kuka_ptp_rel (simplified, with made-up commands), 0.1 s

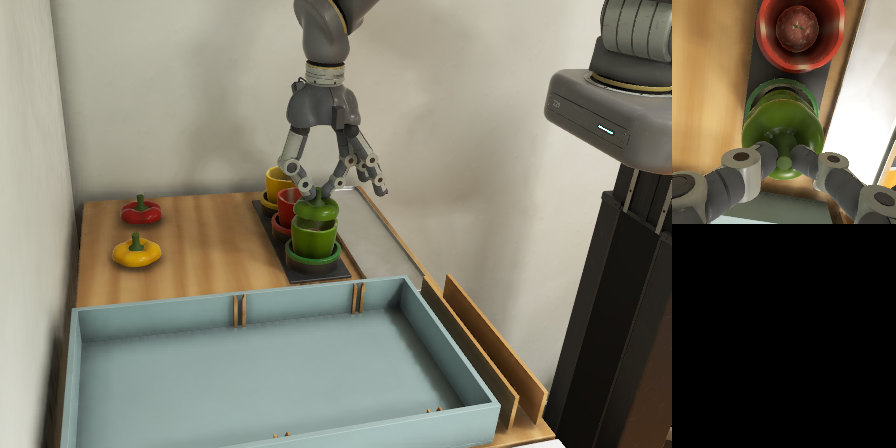R joints -30 50 -53 115 42 54 101, 535 -108 149, 0 0 -100, -99 -13 0, 8, tips 0 -17 176, 30 100 173, 0 14 178, -30 101 174. Torso joints 882. Camera 835 862 596, -29 -84 -45, -95 29 7

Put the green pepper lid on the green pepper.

PTP_REL {A1 0.64, A2 0.94, A3 0.86, A4 -0.36, A5 1.09, A6 -0.60, A7 -0.31}
GRIP(0.0)
